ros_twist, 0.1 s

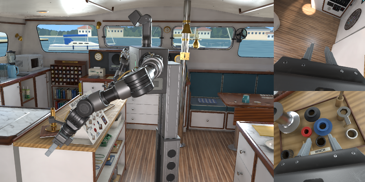R 316 -670 77, 51 -35 -79, -56 -83 0, 56. L 592 499 191, 63 -11 -77, -17 -99 0, 37. Camera 404 1560 707, -18 -96 -23, -98 18 1

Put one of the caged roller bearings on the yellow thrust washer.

right_twist: {linear: {x: 0.000, y: 0.000, z: 0.000}, angular: {x: 0.00, y: 0.00, z: 0.00}}
right_gripper: {position: 0.056}
left_twist: {linear: {x: 0.000, y: 0.000, z: 0.000}, angular: {x: 0.00, y: 0.00, z: 0.00}}
left_gripper: {position: 0.037}
